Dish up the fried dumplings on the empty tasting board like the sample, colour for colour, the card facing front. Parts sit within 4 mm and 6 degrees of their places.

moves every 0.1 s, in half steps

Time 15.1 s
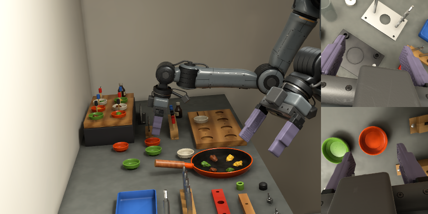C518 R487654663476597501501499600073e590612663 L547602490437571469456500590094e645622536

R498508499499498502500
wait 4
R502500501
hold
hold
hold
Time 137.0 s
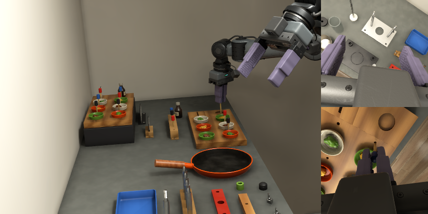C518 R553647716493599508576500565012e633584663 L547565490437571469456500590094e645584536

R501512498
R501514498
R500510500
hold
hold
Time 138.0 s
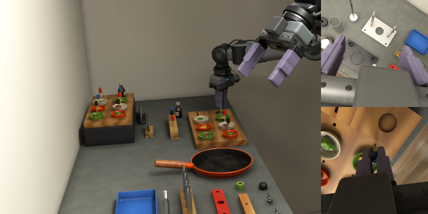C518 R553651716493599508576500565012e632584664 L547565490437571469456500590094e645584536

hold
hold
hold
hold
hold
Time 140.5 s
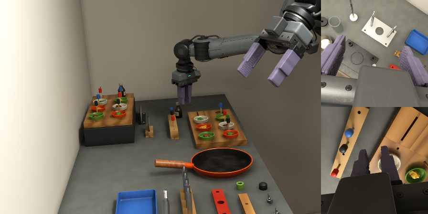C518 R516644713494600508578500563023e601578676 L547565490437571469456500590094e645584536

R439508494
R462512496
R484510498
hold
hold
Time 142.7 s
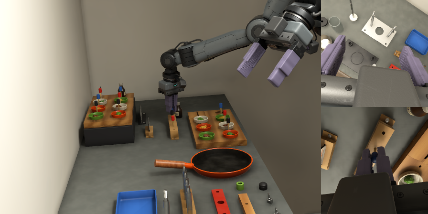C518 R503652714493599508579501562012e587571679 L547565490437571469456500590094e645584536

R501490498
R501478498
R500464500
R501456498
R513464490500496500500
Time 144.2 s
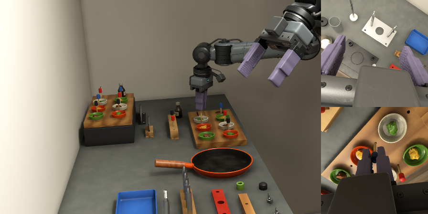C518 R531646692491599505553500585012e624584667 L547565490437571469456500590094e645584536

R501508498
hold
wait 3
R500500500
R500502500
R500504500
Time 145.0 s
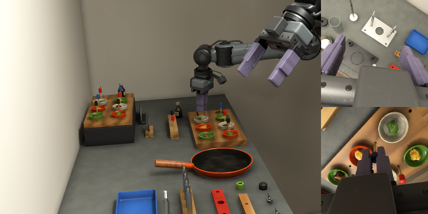C518 R532647692491599505553500585012e624584666 L547565490437571469456500590094e645584536

R499508502
R499514502
R500512500
R501510498500500500507
hold
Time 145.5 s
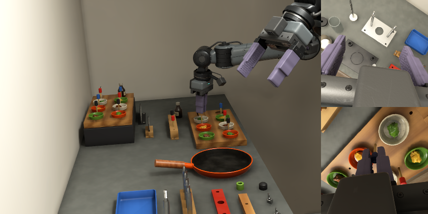C518 R531648693491599506553500585012e623584667 L547565490437571469456500590094e645584537

hold
hold
R504508498
hold
hold
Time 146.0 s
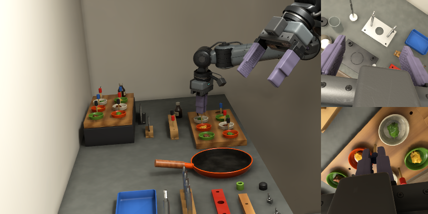C518 R531648693491599506553500585012e623584667 L547565490437571469456500590094e645584537

R504500498
R502492497
R501488498
R500490500
R500496500
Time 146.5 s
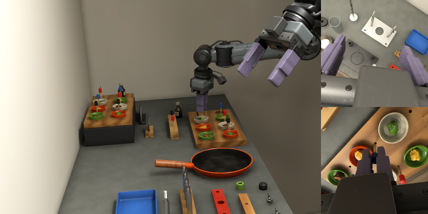C518 R531647692491599505553500585012e624584666 L547565490437571469456500590094e645584536

hold
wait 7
R499498502
hold
hold
hold
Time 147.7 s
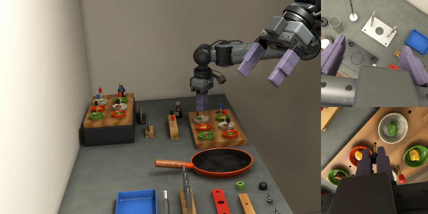C518 R531646692491599505553500585012e624584667 L547565490437571469456500590094e645584536

R501504498
R501508498
R503512500
R503514500
R500510500
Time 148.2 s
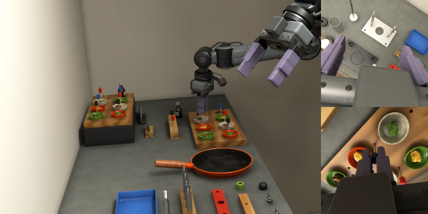C518 R532649692491599505553500585012e624584666 L547565490437571469456500590094e645584536

hold
hold
R500500500
hold
R500508500
R500514500
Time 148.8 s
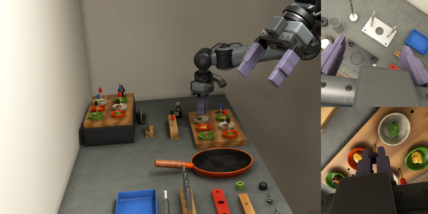C518 R532650692491599505553500585012e623584666 L547565490437571469456500590094e645584536

R500512500
R500506500500500500511
R500502500
hold
hold
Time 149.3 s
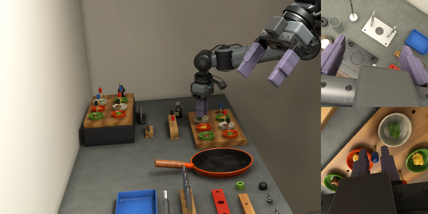C518 R532652692491599505553500585023e623584667 L547565490437571469456500590094e645584536

hold
hold
hold
R500482500
R497466500
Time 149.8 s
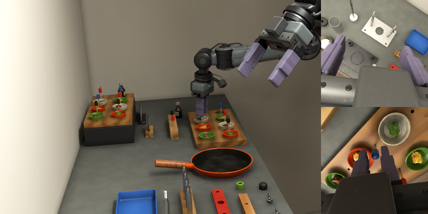C518 R532649692491599505553500585023e624584666 L547565490437571469456500590094e645584536

R484468498500502500500
R466476492500506500500
R443484486498510499500
R424492485500514500500
R417494484500516500500
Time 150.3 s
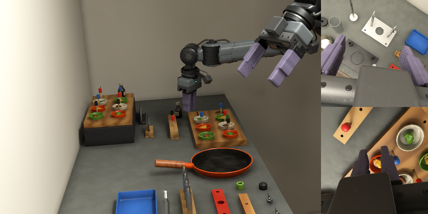C518 R517644689492599506560500580023e613582668 L547565490437571469456500590094e645584536

R423500482500514500500
R443508486500512500500
R464512491500508500500
R484508498
R496504499
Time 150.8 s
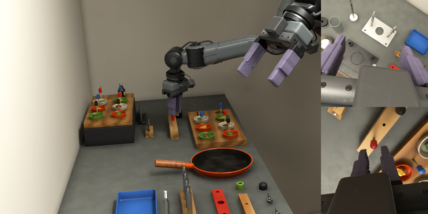C518 R506646686493600507566500575023e598578669 L547565490437571469456500590094e645584536

hold
hold
R492506507
R485512513
R486524512
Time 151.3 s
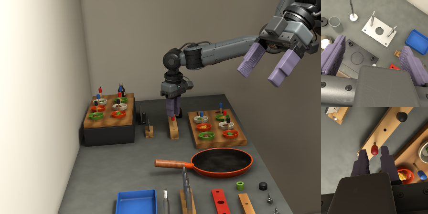C518 R503648688492599507566500575023e596577669 L547565490437571469456500590094e645584536

R495534504500500500486
R503526500
R501510498
hold
hold
hold
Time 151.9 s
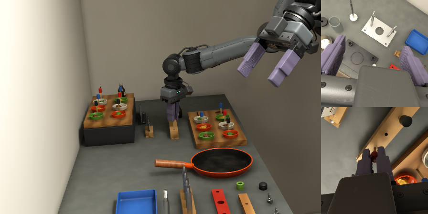C518 R503652688493600507566500575012e594576669 L547565490437571469456500590094e645584536

R500490500
R500476500500500500507
R500462500
R502456501
R512460511
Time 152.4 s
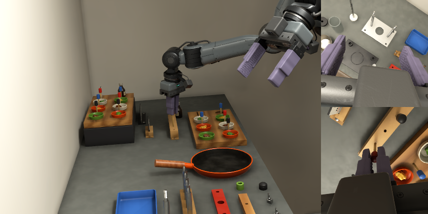C518 R503646688492599507566500575012e596577670 L547565490437571469456500590094e645584537

R525468524
R543480543500502500500
R559492558
R570500566500502500500
R573506569
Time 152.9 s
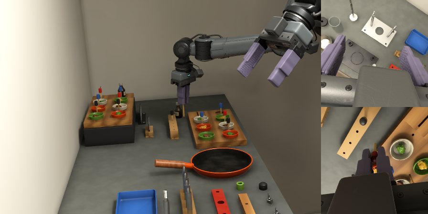C518 R514640699492599507567500574012e608581672 L547565490437571469456500590094e644584537

R570512566500502500500
R561518559
R543526543
R525528524501502498500
R510518510
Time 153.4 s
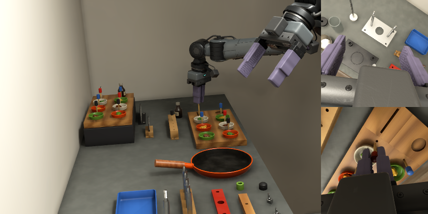C518 R530645714492599506568501573012e616583671 L547565490437571469456500590094e645584537

R502508504
hold
hold
hold
R500502497
R500506497
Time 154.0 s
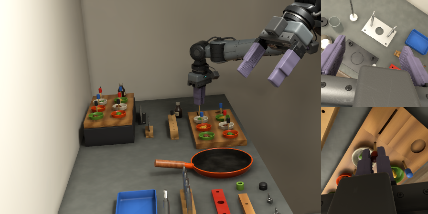C518 R531647715493599507568500573012e616583671 L547565490437571469456500590094e645584536

R501512498
R500514500
R500510500
hold
hold
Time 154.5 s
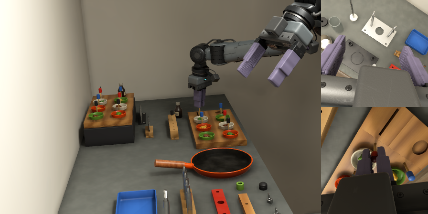C518 R531649715493599507568500573012e616583671 L547565490437571469456500590094e645584536

R500508500
R500514500
R500512500
R500506500500500500511
R500502500
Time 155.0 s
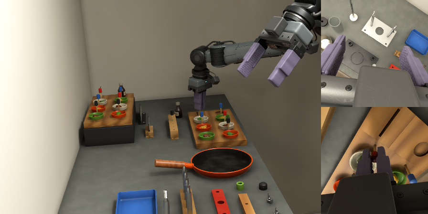C518 R531652715493600507568500573012e615583672 L547565490437571469456500590094e645584536

hold
hold
hold
hold
hold
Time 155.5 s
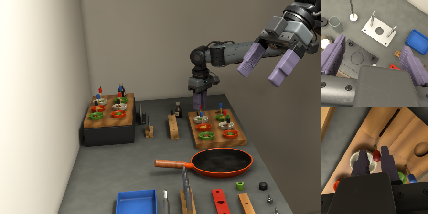C518 R531652715493599507568500573023e615583672 L547565490437571469456500590094e645584536

hold
R500482500
R497466500500498500500
R484466495500492500500
R467476487500484500500
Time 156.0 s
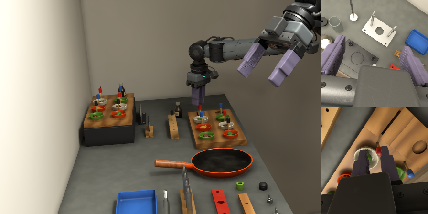C518 R530646714493599507566500575023e615583672 L547565490437571469456500590094e645584536

R443484476500474500500
R426492469500468500500
R420496467500464500500
R423500469500464500500
R443506476499470502500
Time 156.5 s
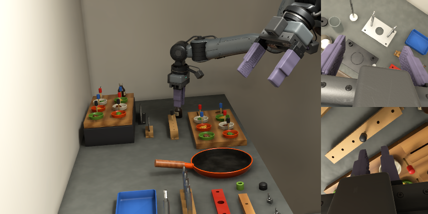C518 R509644706491599504538500592023e600578675 L547565490437571469456500590094e645584536

R465510486499480502500
R486510492500490500500
hold
hold
hold
R488506503
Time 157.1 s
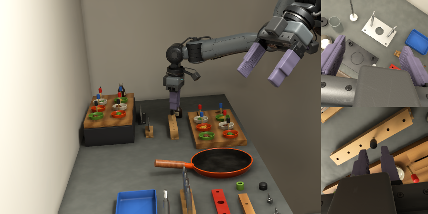C518 R506646704491600503532500595023e596576675 L547565490437571469456500590094e645584536

R477514507e475484516
R482524507e479486517
R496534502500500500486
R504528498
R501510498
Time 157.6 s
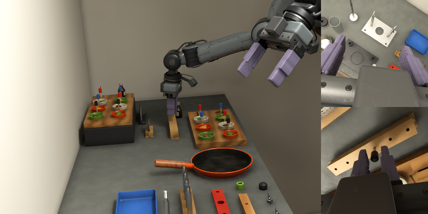C518 R503652705491600503532500595023e592573678 L547565490437571469456500590094e645584536

R497500500
hold
hold
R500490500
R500476500
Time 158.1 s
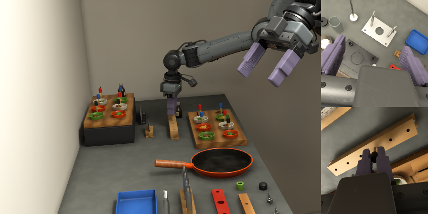C518 R503652705491600503532500595012e592574678 L547565490437571469456500590094e645584536

R500464500
R501456498
R510458490
R520468477
R536482457
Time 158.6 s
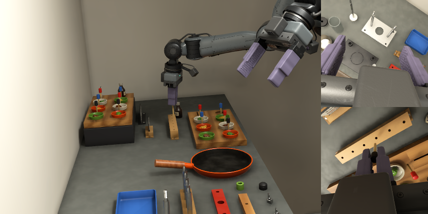C518 R505641703490599503532500595012e596576675 L547565490437571469456500590094e645584537

R549492439
R557500428
R560504425
R559504426
R559506426
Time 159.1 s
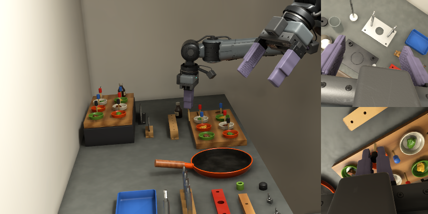C518 R520640684490599503532500595012e615583667 L547565490437571469456500590094e645584536

R555512428
R550518438500502500500
R536524457
R518528476
R507518490
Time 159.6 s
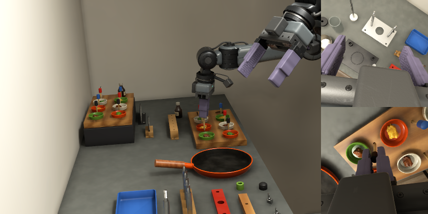C518 R532645670490599504533500595012e628584666 L547565490437571469456500590094e645584536

R502508497
hold
hold
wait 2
R500502500
R501504498
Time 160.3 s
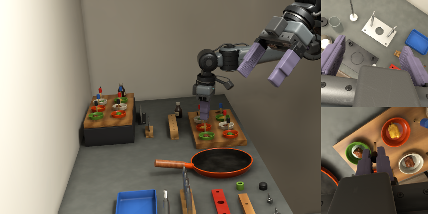C518 R532647669490599504533500595012e628584666 L547565490437571469456500590094e645584536

R501510498
R502516501
hold
R500502500
hold
hold
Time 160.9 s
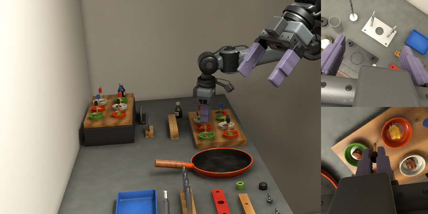C518 R532649669490599504533500595012e628584666 L547565490437571469456500590094e645584536

R500508500
R500514500
R500512500
R500508500500500500511
hold
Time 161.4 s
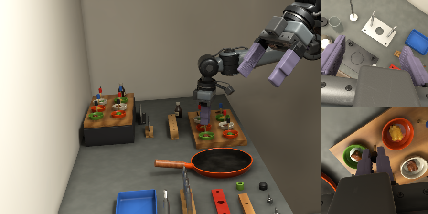C518 R533652669490599504533500595012e628584666 L547565490437571469456500590094e645584536

hold
hold
hold
hold
hold
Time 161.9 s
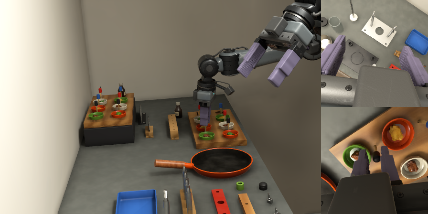C518 R532652669490599504533500595023e628584666 L547565490437571469456500590094e645584536

hold
R500482500
R499464502
R497464508498510499500
R491470516498520499500
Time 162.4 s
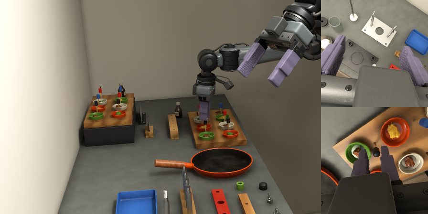C518 R532646670491600503536500593023e628584665 L547565490437571469456500590094e645584537

R483470529500530497500
R477468543498536496500
R471466551498536496500
R470466553500536497500
R469466554498538499500
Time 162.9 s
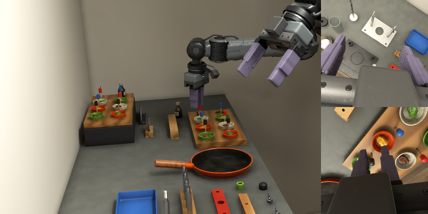C518 R525637681495600504564500577023e618583667 L547565490437571469456500590094e645584537

R468466556497538498500
R469466554497538498500
R469466554500538497500
R469466554500536497500
R468466556498536499500
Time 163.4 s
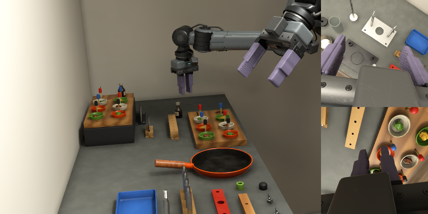C518 R517628695498600504585500552023e605580673 L547565490437571469456500590094e645584537

R469466554496536499500
R471468551496536499500
R472472547498538499500
R475480539498536499500
R483492529497530500500
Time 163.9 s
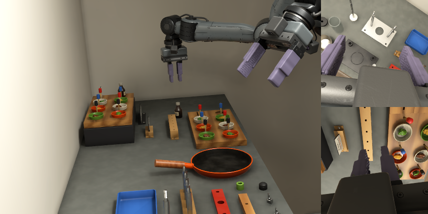C518 R508620710500600500599500515023e592574679 L547565490437571469456500590094e645584537

R488502519499524502500
R496504509500514500500
hold
hold
R500500500
hold
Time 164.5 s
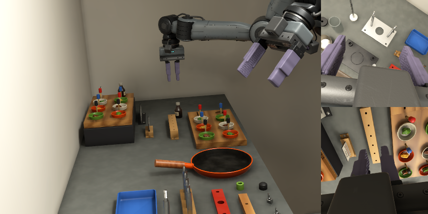C518 R507620713500600500600500504023e590572680 L547565490437571469456500590094e645584536

B507504500
B521511500
B534518500
B543523500
B546524500
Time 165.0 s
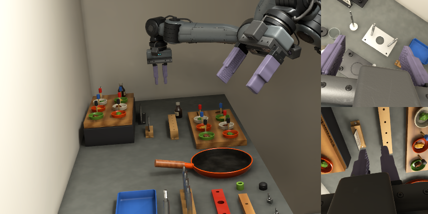C518 R495620704500600500600500504023e578572671 L535565481437571469456500590094e633584527

B543523500
B535519500
B522512500
hold
hold
